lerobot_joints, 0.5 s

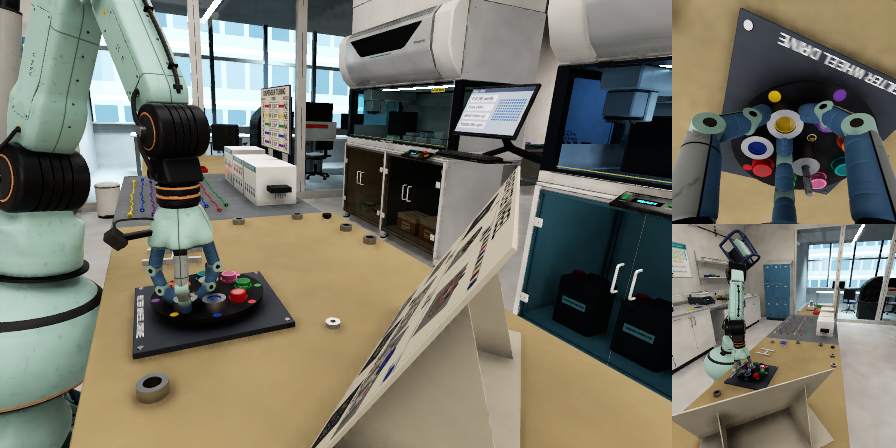R joints 69 7 133 16 37 -148, 103 -313 46, 0 0 -100, 40 92 0, 28, tips 0 -22 145, 20 12 145, -18 11 145. Torso joints 232. Base. Camera -86 -878 328, 63 73 -27, 76 -65 4
{"j1.pos": 69.4, "j2.pos": 7.2, "j3.pos": 133.4, "j4.pos": 15.5, "j5.pos": 36.6, "j6.pos": -148.0, "grip.pos": 20, "thumb_x.pos": 0.0, "thumb_y.pos": -21.9, "thumb_z.pos": 145.4, "index_x.pos": 20.4, "index_y.pos": 12.3, "index_z.pos": 145.3, "middle_x.pos": -17.7, "middle_y.pos": 11.0, "middle_z.pos": 145.4, "t1.pos": 231.8, "forward.pos": 0.0, "left.pos": 0.0, "turn_left.pos": 0.0}

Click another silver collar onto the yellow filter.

{"j1.pos": 69.6, "j2.pos": 7.0, "j3.pos": 133.5, "j4.pos": 15.5, "j5.pos": 36.7, "j6.pos": -148.0, "grip.pos": 25, "thumb_x.pos": 0.0, "thumb_y.pos": -26.6, "thumb_z.pos": 145.8, "index_x.pos": 22.6, "index_y.pos": 12.8, "index_z.pos": 145.7, "middle_x.pos": -20.5, "middle_y.pos": 12.5, "middle_z.pos": 144.8, "t1.pos": 232.0, "forward.pos": 0.0, "left.pos": 0.0, "turn_left.pos": 0.0}
